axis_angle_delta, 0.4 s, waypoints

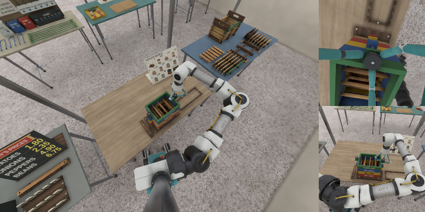R 518 -274 251, 0 0 -100, -99 -10 0, 38, tips 0 -26 168, 22 12 167, -22 13 167. Base. Camera 96 -25 1054, 42 -11 -90, -26 -97 0

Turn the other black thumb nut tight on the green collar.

position: 0.1 -0.1 0.0; rotation: 0.00 -0.05 -1.00 7.3; gripper: 2.6; thumb: 0.0 0.9 0.0; index: -0.4 -0.2 0.0; middle: 0.5 -0.3 0.0
base: 0.0 0.0 0.0
